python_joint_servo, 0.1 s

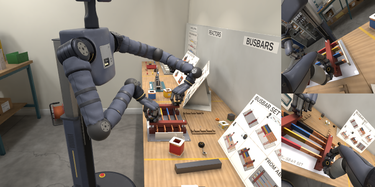R joints 26 23 -71 127 -1 -98 67, 365 -18 940, 0 0 -100, 99 12 0, 20, tips 14 28 124, 24 64 125, 6 63 125, -10 43 56, -22 42 51. L joints 66 39 -82 71 106 -97 -123, 481 240 939, 0 -1 -100, 89 45 0, 21, tips 14 -29 124, 23 -66 125, 5 -65 125, -10 -43 56, -22 -41 51. Torso joints 818. Base. Camera 560 -986 1464, -24 90 -36, 97 25 -1
right.servo_j([0.461, 0.403, -1.237, 2.220, -0.023, -1.714, 1.163])
right.gripper.move(0.020)
right.move_thumb(0.014, 0.028, 0.124)
right.move_index(0.024, 0.064, 0.125)
right.move_middle(0.006, 0.063, 0.125)
right.move_ring(-0.010, 0.043, 0.056)
right.move_little(-0.022, 0.042, 0.051)
left.servo_j([1.147, 0.685, -1.431, 1.237, 1.852, -1.689, -2.151])
left.gripper.move(0.021)
left.move_thumb(0.014, -0.029, 0.124)
left.move_index(0.023, -0.066, 0.125)
left.move_middle(0.005, -0.065, 0.125)
left.move_ring(-0.010, -0.043, 0.056)
left.move_little(-0.022, -0.041, 0.051)
torso.move(0.818)
base.move(0.000, 0.000, 0.000)

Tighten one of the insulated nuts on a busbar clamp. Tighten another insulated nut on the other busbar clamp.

right.servo_j([0.450, 0.364, -1.243, 2.206, -0.067, -1.778, 1.198])
right.gripper.move(0.006)
right.move_thumb(0.018, 0.043, 0.120)
right.move_index(0.022, 0.055, 0.122)
right.move_middle(0.006, 0.056, 0.123)
right.move_ring(-0.010, 0.044, 0.055)
right.move_little(-0.021, 0.041, 0.051)
left.servo_j([1.195, 0.614, -1.510, 1.234, 1.749, -1.812, -2.422])
left.gripper.move(0.006)
left.move_thumb(0.016, -0.045, 0.119)
left.move_index(0.022, -0.058, 0.123)
left.move_middle(0.005, -0.057, 0.123)
left.move_little(-0.021, -0.041, 0.052)
